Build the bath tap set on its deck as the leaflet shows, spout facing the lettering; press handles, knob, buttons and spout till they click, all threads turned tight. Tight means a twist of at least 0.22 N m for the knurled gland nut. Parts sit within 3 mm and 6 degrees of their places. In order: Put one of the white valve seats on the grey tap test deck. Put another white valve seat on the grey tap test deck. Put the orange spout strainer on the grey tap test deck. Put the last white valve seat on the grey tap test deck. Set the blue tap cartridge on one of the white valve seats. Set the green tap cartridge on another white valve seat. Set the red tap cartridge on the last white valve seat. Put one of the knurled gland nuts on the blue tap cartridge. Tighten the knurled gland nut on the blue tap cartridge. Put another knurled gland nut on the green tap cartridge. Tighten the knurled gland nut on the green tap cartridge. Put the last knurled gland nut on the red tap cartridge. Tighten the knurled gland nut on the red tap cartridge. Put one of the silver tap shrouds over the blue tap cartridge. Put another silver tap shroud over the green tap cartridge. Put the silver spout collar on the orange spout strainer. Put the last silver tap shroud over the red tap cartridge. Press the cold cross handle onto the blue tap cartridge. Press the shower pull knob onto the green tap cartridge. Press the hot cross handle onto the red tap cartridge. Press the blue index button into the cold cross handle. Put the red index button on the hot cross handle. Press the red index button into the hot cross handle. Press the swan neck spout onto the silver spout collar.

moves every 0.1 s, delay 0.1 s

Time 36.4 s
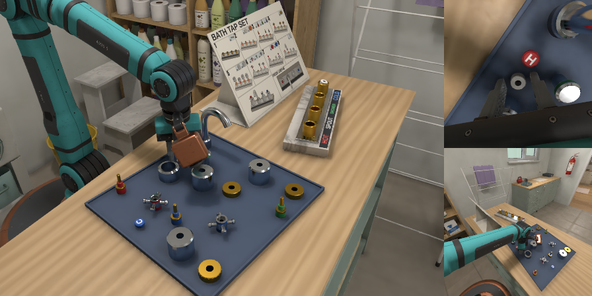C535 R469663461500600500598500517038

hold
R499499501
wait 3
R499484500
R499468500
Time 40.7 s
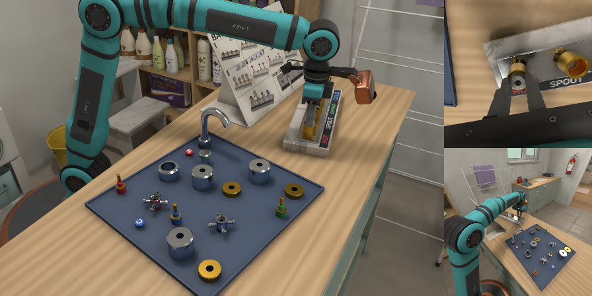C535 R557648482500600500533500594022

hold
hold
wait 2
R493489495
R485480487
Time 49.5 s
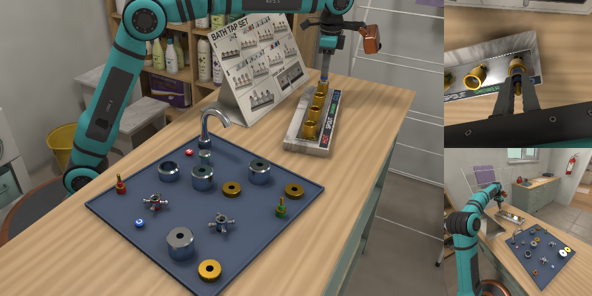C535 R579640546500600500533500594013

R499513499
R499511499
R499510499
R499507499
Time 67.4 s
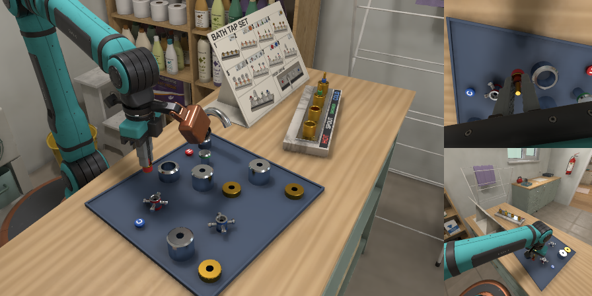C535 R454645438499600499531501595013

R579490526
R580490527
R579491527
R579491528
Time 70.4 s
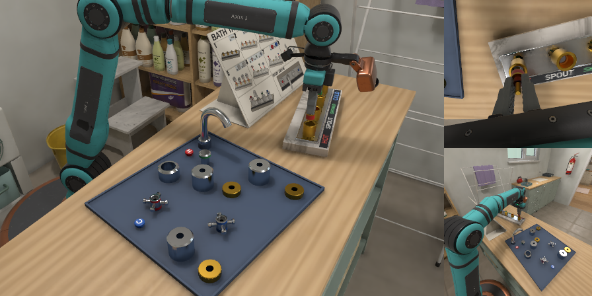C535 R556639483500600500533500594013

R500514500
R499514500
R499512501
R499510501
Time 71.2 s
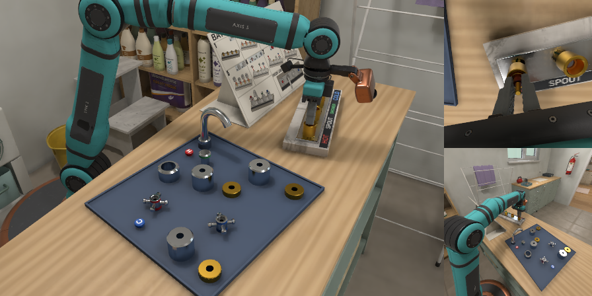C535 R557647483500600500533500594013

R499500501500500500515
hold
hold
hold
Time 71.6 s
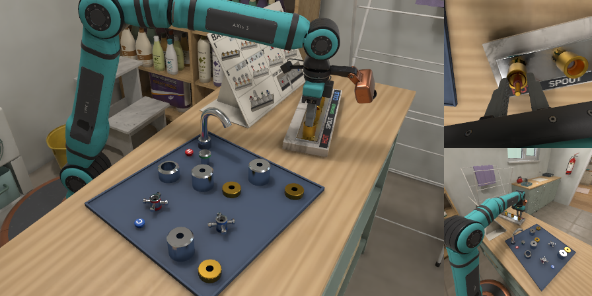C535 R557647483500600500533500594028

R499498500
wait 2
R499485501500500500532
R499470500
R497452495
R495445488500498500500
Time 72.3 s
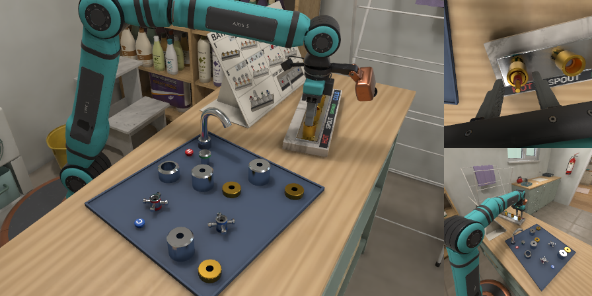C535 R557644483500600500533500594055

R490455471500495500500
R485474456500491500500
R481497444500488500500
R479514439500485500500
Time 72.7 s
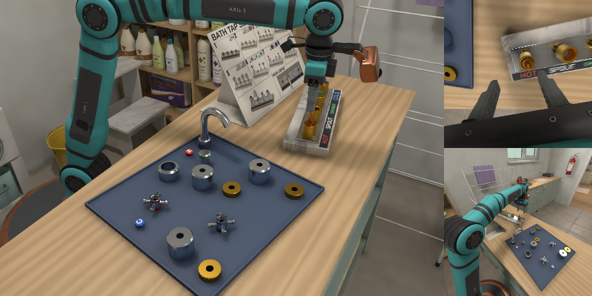C535 R555630475500600500529500596060

R479524438500484500500
R479529438499483500500
R479530439499483500500
R478531439499484500500
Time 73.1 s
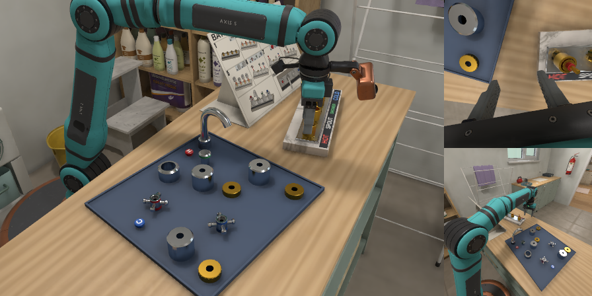C535 R548636456500600501513499599060

R479532441500486500500
R481533445500488500500
R485533457500491500500
R489530470499494500500
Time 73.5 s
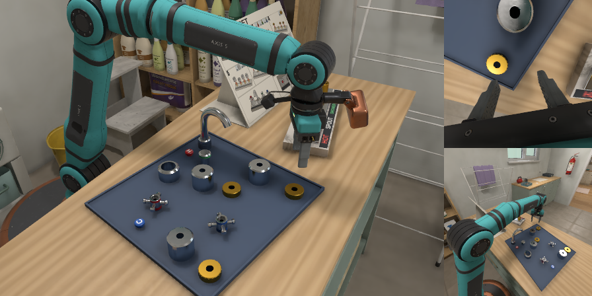C535 R542646437500600501496499600060

R493521484
R496510493
hold
hold
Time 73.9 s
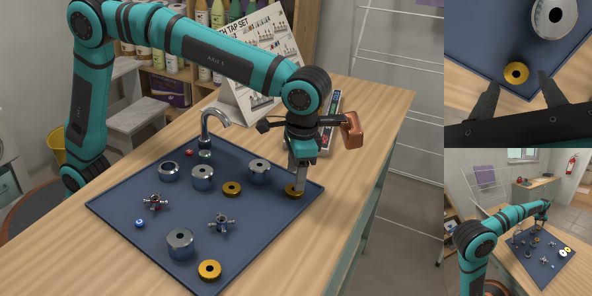C535 R539654429500600500491500600060

hold
hold
R500509500
R501518500
R501524500
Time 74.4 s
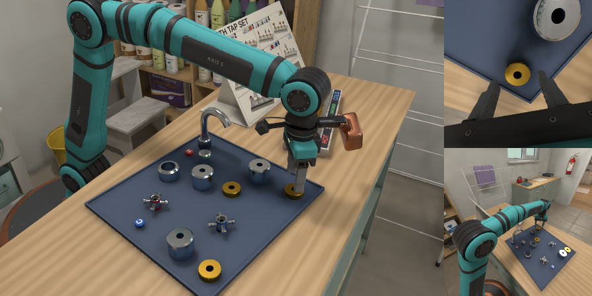C535 R539655429500600500491500600060

R500522500
R499514501
hold
hold
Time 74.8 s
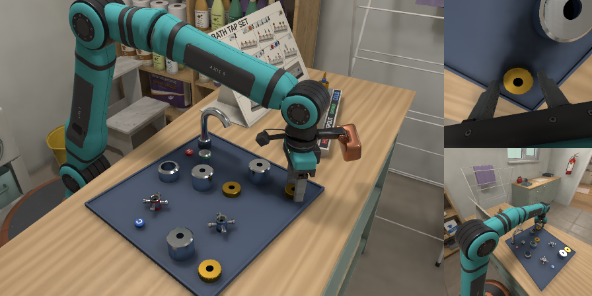C535 R539662429499600500491500600060

hold
hold
R499499501500500500460
R499499501500500500460
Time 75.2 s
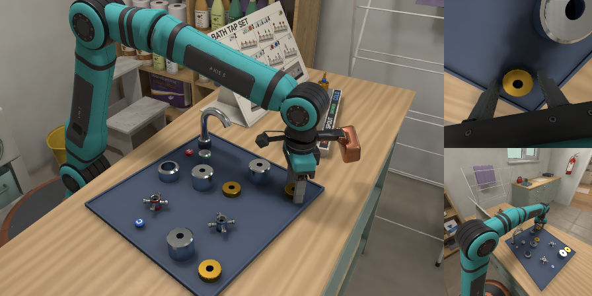C535 R539663429499600500491500600056

R499498501500500500460
R499498500500500500490
R499498500500500500490
R499498501500500499490
hold
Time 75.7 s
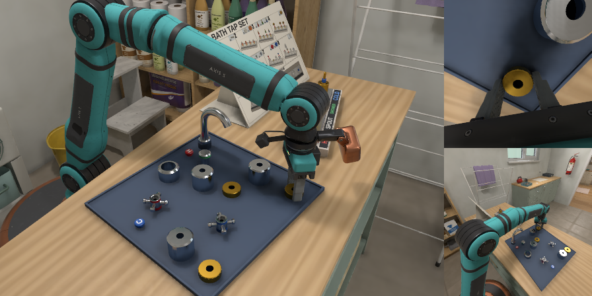C535 R539663429499600500491500600044

hold
R499499501500500500500
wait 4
R499485500
R500469501
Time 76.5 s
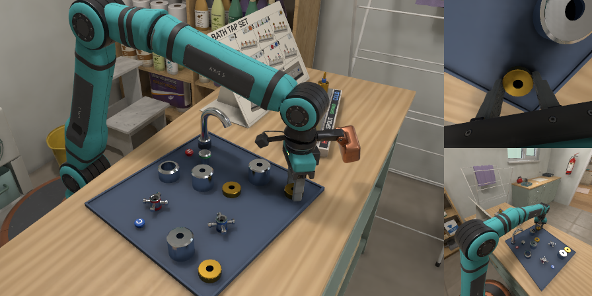C535 R539663429500600500491500600044

R501448506500498500500
R503436515500495500500
R509436531500489500500
R514444548500481500500
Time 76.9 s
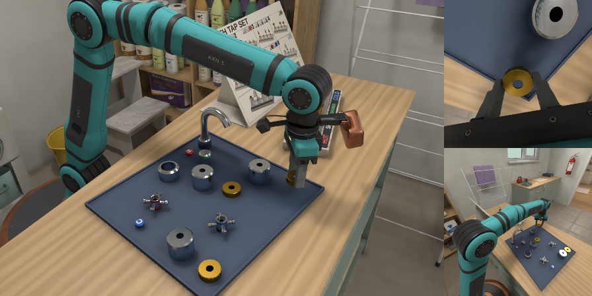C535 R540651430500600500489500599044

R520459564500471500500
R522472573500463500500
R523481577500457500500
R524486578500453500500
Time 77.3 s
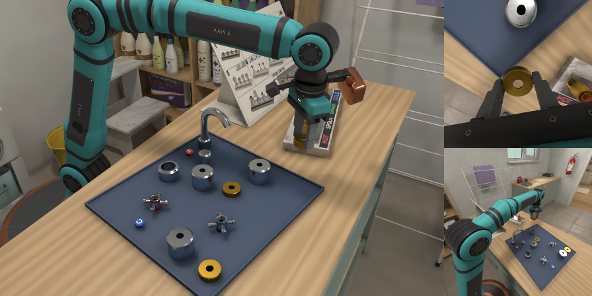C535 R546636447500600500463500593044

R524488577501451500500
R523490575501450500500
R522490572501449500500
R521491571501449500500
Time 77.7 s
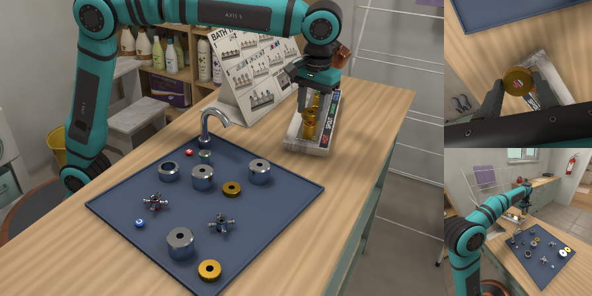C535 R554632471500600499421500562044

R521490570501449500500
R522490570501449500500
R522490571500448500500
R522490572500448500500
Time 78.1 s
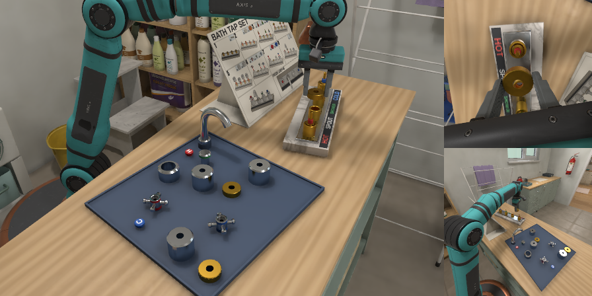C535 R561629493500600500401500510044

R523490574500449500500
R524490576501450500500
R524490578501453500500
R524491579500456500500
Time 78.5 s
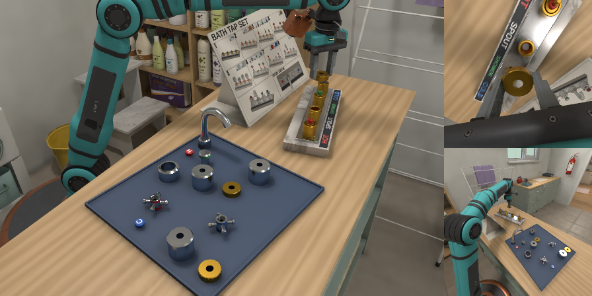C535 R569627516500600499411500455044

R523499575500462500500
R520510567500469500500
R514521548501480500500
R508527529501489500500
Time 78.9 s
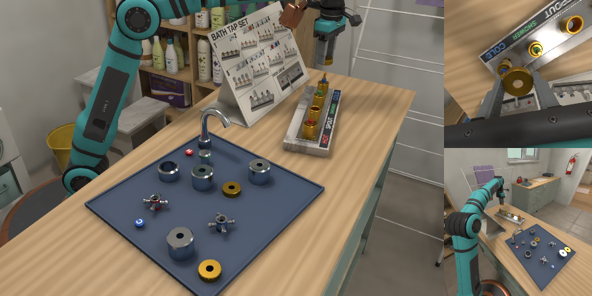C535 R577626540500600499439499421044

R503521513
R500512504
hold
hold
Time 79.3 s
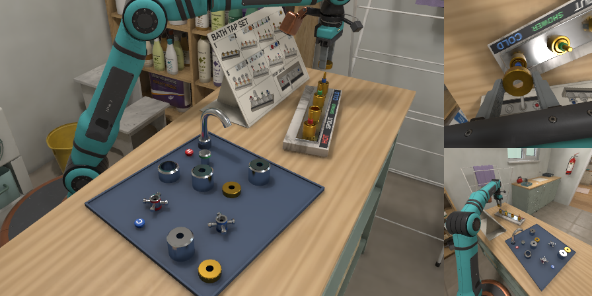C535 R579634547500600500447500415044

hold
hold
hold
R499498499
R499498498
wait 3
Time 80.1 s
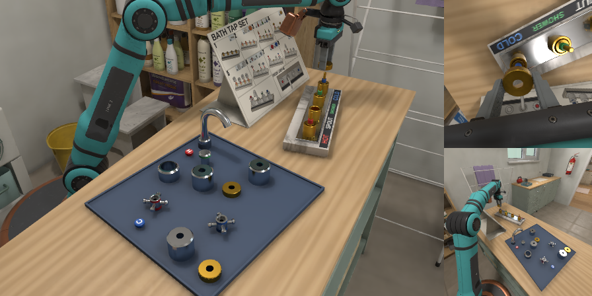C535 R579634547500600500447500415044

R500507499
R501517498
R501525498
R501527498
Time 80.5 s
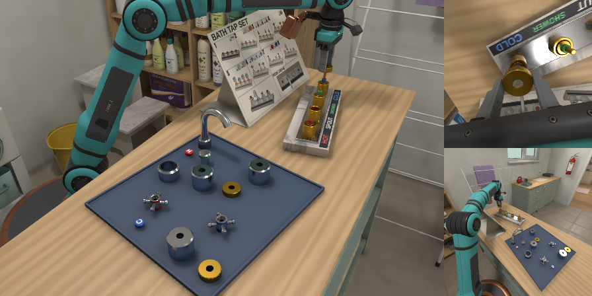C535 R579637546500600500447500415044

R499523499
R499519499
R499515499
R499513499
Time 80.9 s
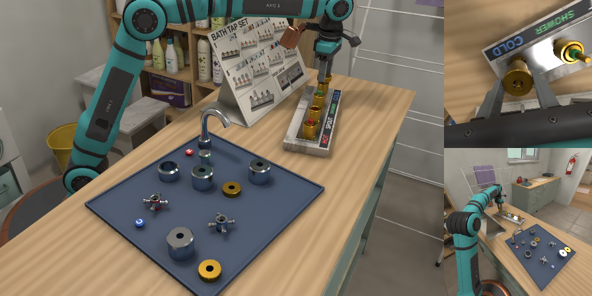C535 R580645546500600500447500415044

R499509499
hold
hold
hold
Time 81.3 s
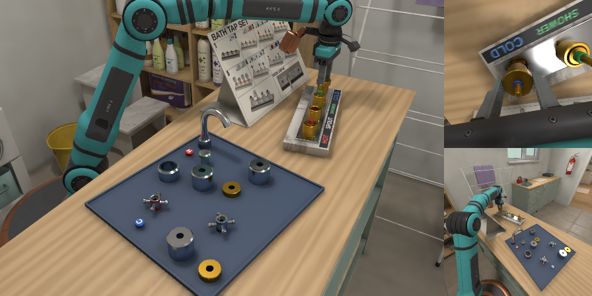C535 R579648546500600500447500415044

R499500500500523500500
R499500500500546500500
R499500499500565500500
R499500499500573500500
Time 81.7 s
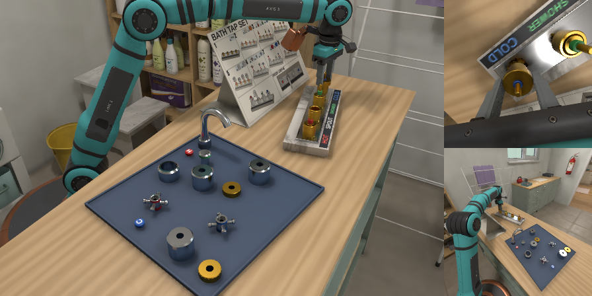C535 R579648546500600500426500433044

R499500499500575500500
R499500499500576500500
R499500499500576500500
R499500499500576500500
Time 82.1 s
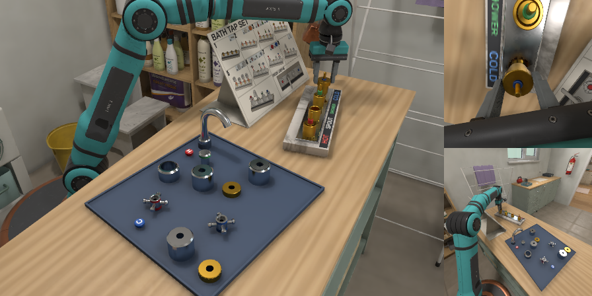C535 R579648546500600500400500508044

R499499499500576500500
R499499499500576500500
R499499499500576500500
R499499499500576500500
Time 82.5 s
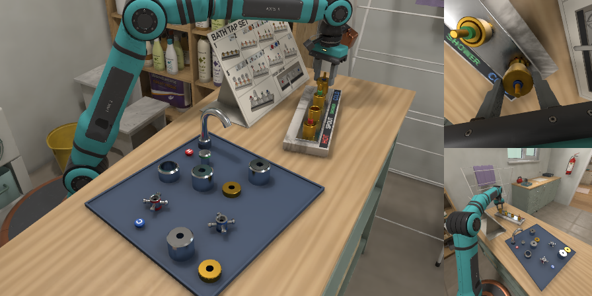C535 R579648546500600500440500580044

R498499500500576500500
R498499500500576500500
R498499500500576500500
R498499500500575500500
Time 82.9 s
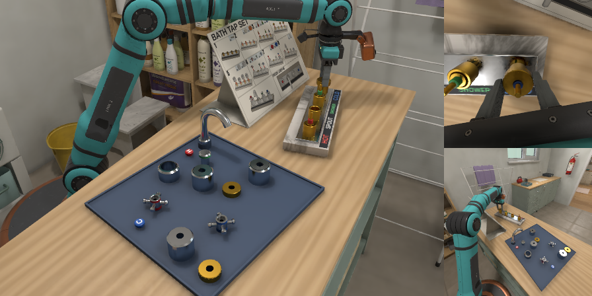C535 R579648546500600500519500598044

R498499500500575500500
R499499500500575500500
R499499500500576500500
R499499500500576500500
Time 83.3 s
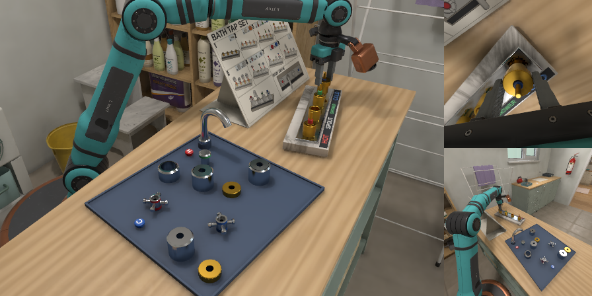C535 R579648546500600500585500552044

R499499500500576500500
R499499500500575500500
R499499500500573500500
R499499500500555500500
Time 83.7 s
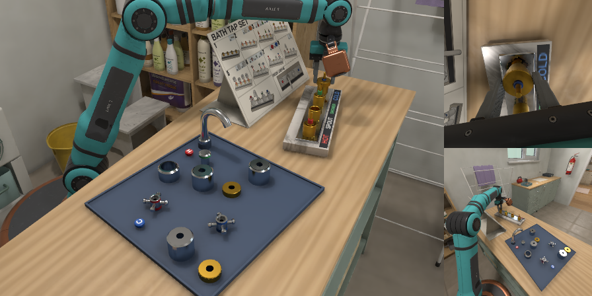C535 R579648546500600500596500472044

hold
hold
hold
hold
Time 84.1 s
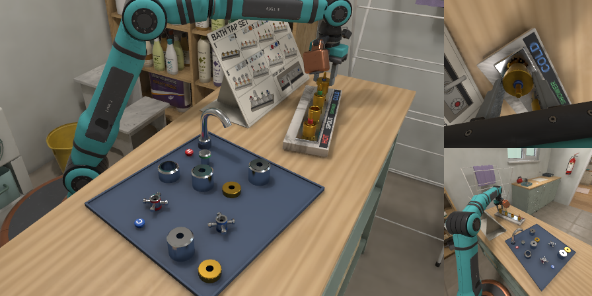C535 R579648546500600500579500439044

hold
R499499500500500500513
hold
hold
hold
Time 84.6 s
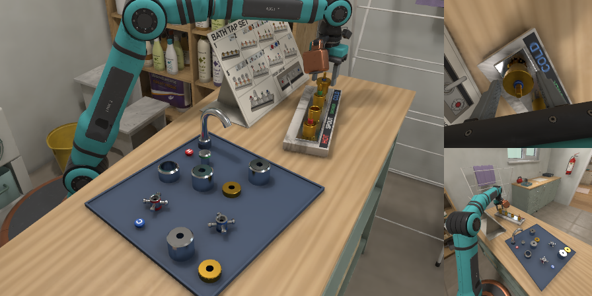C535 R579648546500600500579500438057

R499498499500498500500
R499498500500480500500
R499498500500457500500
R498499500501438500500
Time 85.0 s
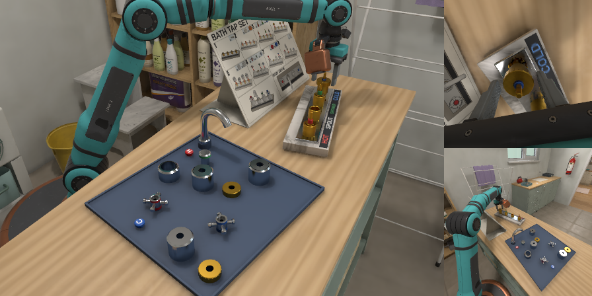C535 R579648546500600500585500447057

R498499500501429500500
R498499499500426500500
R498498499500424499500
R498498499500424499500
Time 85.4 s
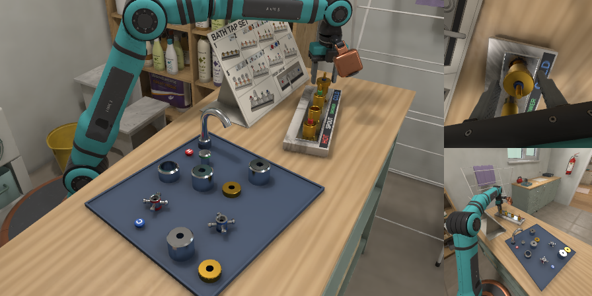C535 R579648546500600500598500520057

R498498499500424500500
R499499499500425500500
R499499499500425500500
R499499498501425500500
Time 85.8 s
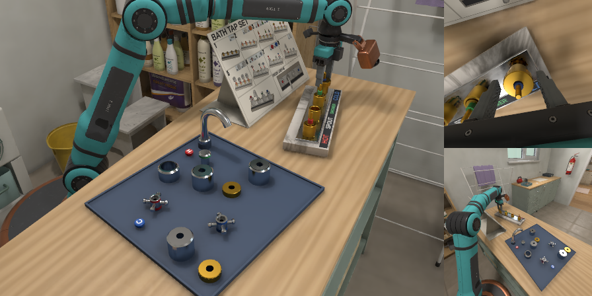C535 R579648546499600500551501586057

R499498498501424500500
R499498498501424500500
R500499499501424500500
R500499499501425500500
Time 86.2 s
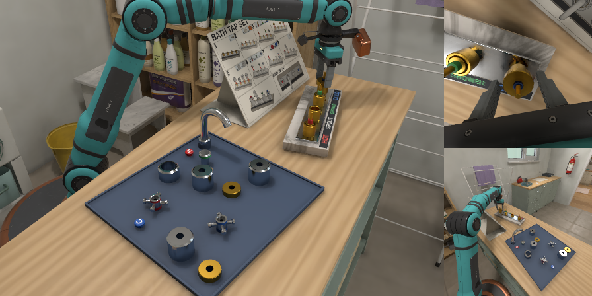C535 R579648546499600500470500595057

R500499499501425500500
R500499499500425500500
R500498499500424500500
R500498499500424500500
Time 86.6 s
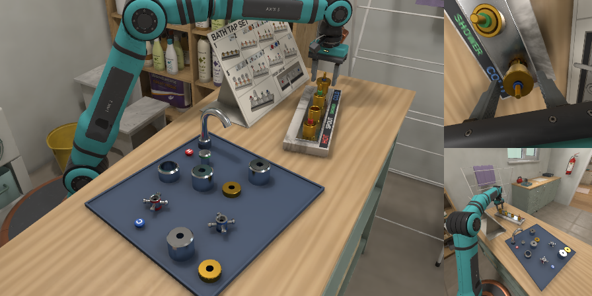C535 R579648546500600500409500542057

R500498500500424500500
R500499500500425500500
R500499500500425500500
R500499500500426501500
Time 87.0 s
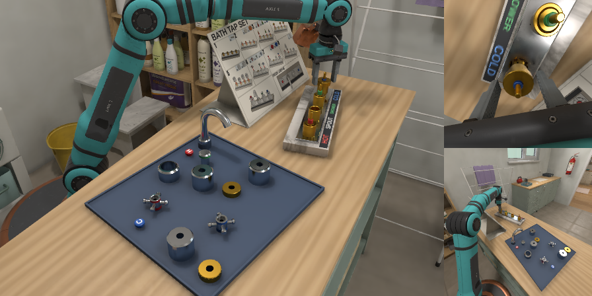C535 R580648546501600500408500461057

R500499500500443501500
R499499500500466501500
hold
hold
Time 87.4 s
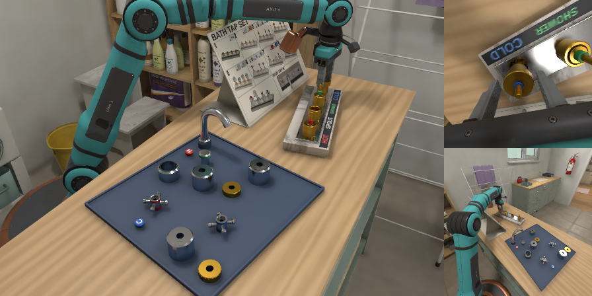C535 R580648546500600500445500416057

R499498500500499500500
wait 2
R499499499500500500460
R499499499500500500460
R499499499500500500460
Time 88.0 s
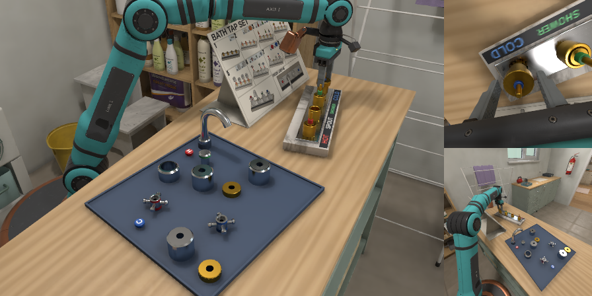C535 R580648546500600500447500415057

R499498500500500500490
R499498500500502499490
R499499500500519499490
R499499499500541500500
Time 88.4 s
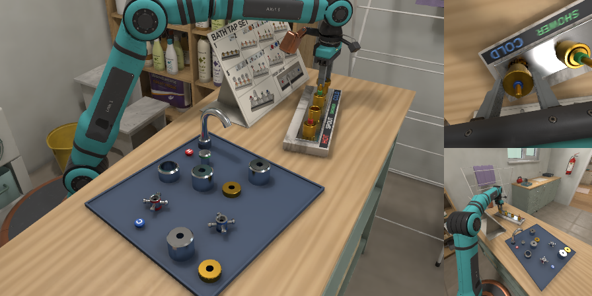C535 R580648546500600500446500416045

R499499499500561500500
R499499499500570500500
R499499499500574500500
R499499499500575500500
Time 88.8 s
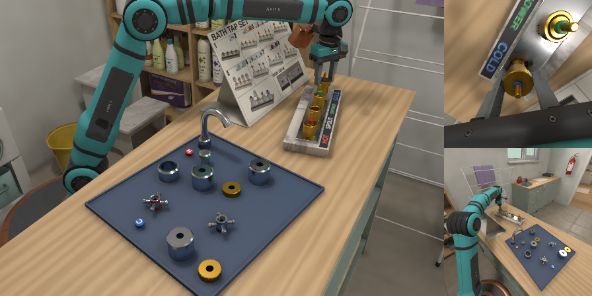C535 R580648546500600500407500464045

R498499499500576500500
R498499499500576500500
R498499500500575500500
R498499500500575500500
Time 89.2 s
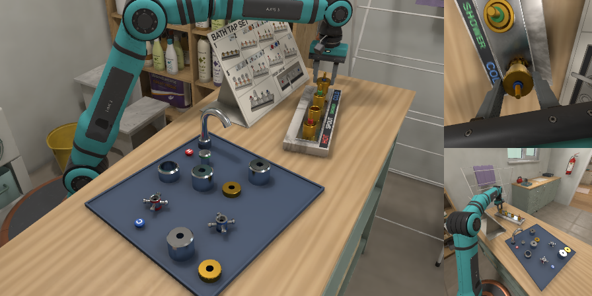C535 R579648546500600500411500545045

R498499500500575500500
R498499500500576500500
R498499500500576500500
R499499500500576500500
